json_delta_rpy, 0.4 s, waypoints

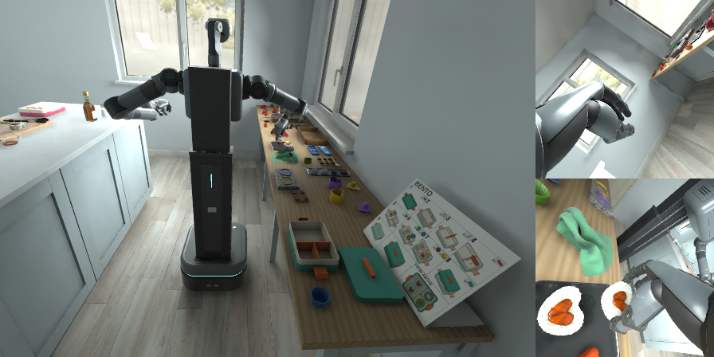R 425 -413 88, 9 19 -98, -83 56 3, 43, tips 16 6 123, 27 87 125, 6 44 69, -13 41 61. L 488 381 205, 67 -1 -74, -67 43 -61, 13, tips 17 -32 124, 25 -62 124, 6 -62 124, -13 -40 66. Base. Camera -1352 -156 669, 88 -10 -46, -7 -99 8

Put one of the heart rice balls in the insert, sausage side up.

{"right": {"position": {"x": 22.5, "y": 3.6, "z": 40.0}, "rotation": {"roll": 0.1, "pitch": 0.3, "yaw": -26.8}, "grip": 0.30, "thumb": {"thumb_x": 0.3, "thumb_y": 3.3, "thumb_z": 0.1}, "index": {"index_x": 0.1, "index_y": -3.1, "index_z": 0.1}, "middle": {"middle_x": 0.0, "middle_y": 0.0, "middle_z": -0.1}, "ring": {"ring_x": 0.1, "ring_y": 0.0, "ring_z": 0.5}}, "left": {"position": {"x": 0.0, "y": -0.1, "z": 0.3}, "thumb": {"thumb_x": -0.8, "thumb_y": -0.2, "thumb_z": 0.1}, "index": {"index_x": 0.4, "index_y": 0.0, "index_z": 0.0}, "middle": {"middle_x": 0.0, "middle_y": -0.1, "middle_z": 0.0}, "ring": {"ring_x": -0.2, "ring_y": -0.8, "ring_z": -0.7}}, "base": {"forward": 0.3, "left": 0.0, "turn_left": 0.0}}
